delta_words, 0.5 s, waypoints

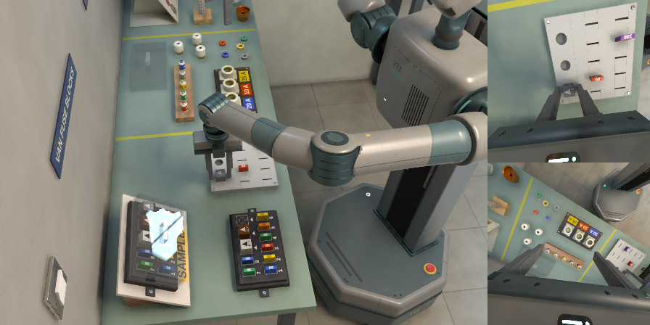R -84 875 1328, 0 100 0, 46 0 -89, 128. L -75 1132 888, 0 100 0, 99 0 11, 42. Camera 1174, 0 77 63, 100 1 0

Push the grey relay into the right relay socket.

R right 0 tipaway 0 L down 6 tipaway 0 close 40
